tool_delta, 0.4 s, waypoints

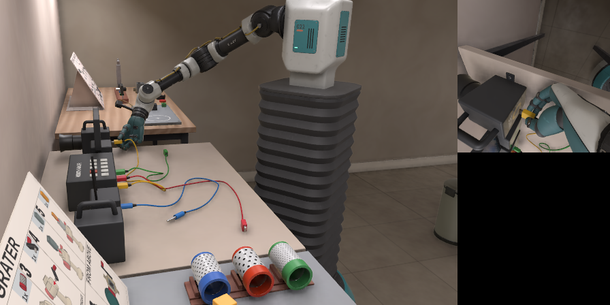R -386 456 1464, -18 5 -98, -9 99 7, 7, tips 16 34 125, 23 58 125, 7 55 125, -10 43 56, -22 42 51. Base. Camera 503, 1 32 95, 100 -4 0

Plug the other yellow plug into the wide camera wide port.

R507500504500495498493t500513496i500495498m499492496r500500500l500500500 B500500500
